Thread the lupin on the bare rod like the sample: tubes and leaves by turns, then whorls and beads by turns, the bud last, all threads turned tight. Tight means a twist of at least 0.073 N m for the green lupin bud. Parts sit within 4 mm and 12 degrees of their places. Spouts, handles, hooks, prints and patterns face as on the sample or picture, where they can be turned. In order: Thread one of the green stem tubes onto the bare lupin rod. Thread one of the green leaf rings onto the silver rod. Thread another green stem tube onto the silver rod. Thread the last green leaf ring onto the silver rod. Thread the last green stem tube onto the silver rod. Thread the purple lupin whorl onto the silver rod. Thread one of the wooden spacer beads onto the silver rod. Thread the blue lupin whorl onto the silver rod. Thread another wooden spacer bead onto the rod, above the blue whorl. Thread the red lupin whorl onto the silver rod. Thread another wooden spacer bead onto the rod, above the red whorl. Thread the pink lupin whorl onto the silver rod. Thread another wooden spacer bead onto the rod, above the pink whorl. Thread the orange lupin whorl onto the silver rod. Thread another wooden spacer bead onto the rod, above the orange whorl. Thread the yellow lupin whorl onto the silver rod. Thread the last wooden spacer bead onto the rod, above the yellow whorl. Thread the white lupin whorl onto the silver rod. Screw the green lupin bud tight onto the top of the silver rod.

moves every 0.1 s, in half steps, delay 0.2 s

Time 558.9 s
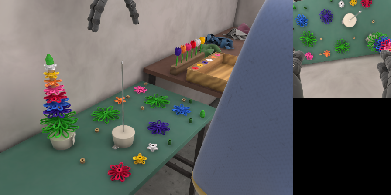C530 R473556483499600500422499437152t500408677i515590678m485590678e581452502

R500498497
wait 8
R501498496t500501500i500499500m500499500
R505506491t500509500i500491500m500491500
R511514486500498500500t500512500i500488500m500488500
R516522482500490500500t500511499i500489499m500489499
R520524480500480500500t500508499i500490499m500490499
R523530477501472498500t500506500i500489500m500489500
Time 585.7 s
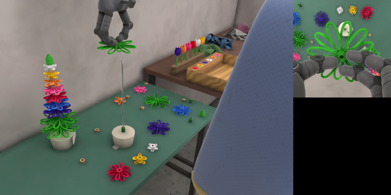C530 R475570463499600501436500423007t500481659i515516661m485505658e574456503

R505502484
hold
hold
hold
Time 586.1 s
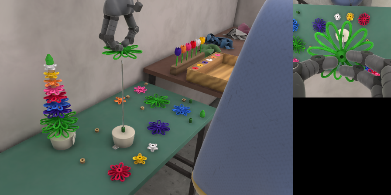C530 R479571456500600500436500423007t500481660i515516661m485504658e574456503

R498508496
R498516493
R498520493
R498516496
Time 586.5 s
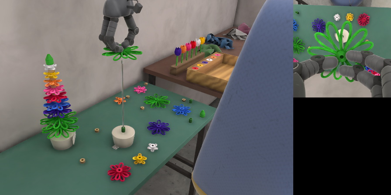C530 R479572455500600500436500423007t500481660i515516661m485505658e574457504

R500512497
R500510497
R500510497
R500508497
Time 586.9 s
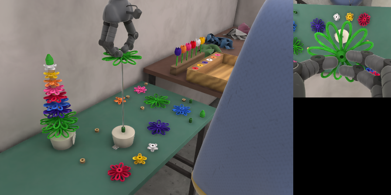C530 R479576455500600500436500423007t500481660i515516661m485504658e572459505

R501504496
hold
R500498497
hold
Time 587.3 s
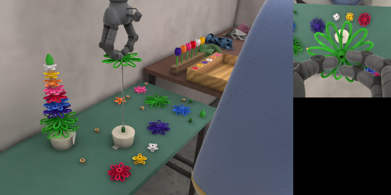C530 R479578455500600500436500423007t500481660i515516661m485504658e571460506

R500500497
R500510497
R501524498502500501500e494510508
R501542498504498508500e498518516
R502554497506498515500e505530526
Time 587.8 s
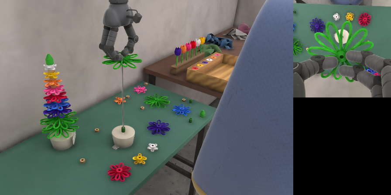C530 R479580455500600500436500423007t500481660i515516661m485505658e571461506

R505562496509498525500e513536535
R505562496510496533500e521536539
R505560496510496536500
R505564496510498533500
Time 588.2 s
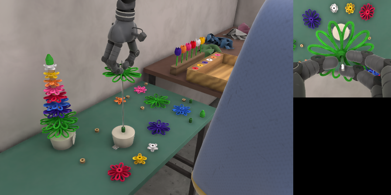C530 R479592455486599505437495422006t500481659i515516661m485505658e571466510

R502576497507496520500
R501590498504496508500e469564527
R501596498502496501500e463568522
R500596497502496501500e465572523
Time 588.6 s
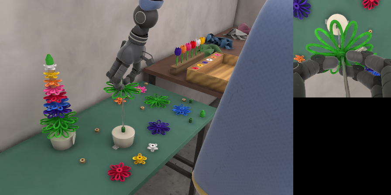C530 R479608455468594509441488420006t500481659i515516661m485504658e571476517

R501596498502496501500e466578524
R502594497500496500500e470578522
R502588497500496500500i500490494e474574520
R502578497502496501500e478566516
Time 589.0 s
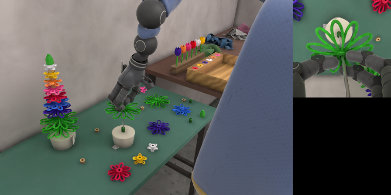C530 R479629455467594509443488419006t500481659i515516661m485504658e562490521

R501556498e486548512
R501534498500498500500
R501514498
hold
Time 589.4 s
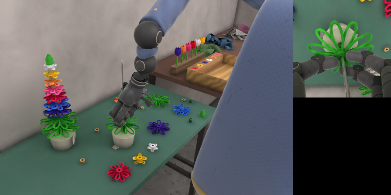C530 R479645455467594508445488417006t500481659i515516661m485504658e556504524

hold
R500496497500496500500
R500494497500492500500
R500494497500486500500
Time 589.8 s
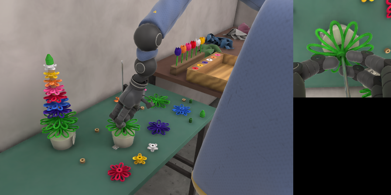C530 R479646455467594508446488417006t500481659i515516661m485504658e556506524

R500496497500482500500
R500498497500484500500
R500498497500488500500
hold
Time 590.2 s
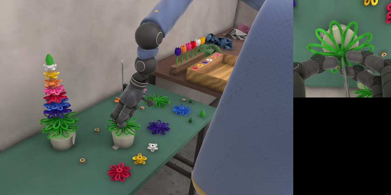C530 R479645455466594504455488411006t500481660i515516661m485504658e559506526

hold
R500496497t500504498i500493496
R501492498t500501499i500498499
R501488498t500499500i500501500m500501500
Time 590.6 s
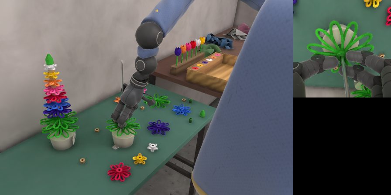C530 R479645455466594503459488410006t500481660i515516661m485504658e560507527

R500486497t500498500i500502500m500502500
R500486497t500496500i500504500m500504500
R500488497t500492500i500509500m500516501
R500492497t500495500i500506500m500516502
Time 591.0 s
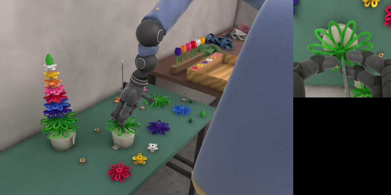C530 R479643455466594503459488410009t500480660i515517661m485506658e561506527

Rt500498499i500503499m500513502
hold
hold
hold
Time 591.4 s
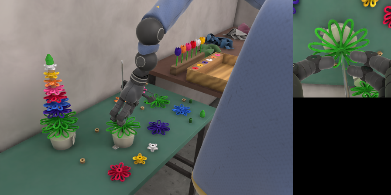C530 R479642455466594503459488410025t500475659i515524660m485521659e562505527

hold
hold
hold
hold
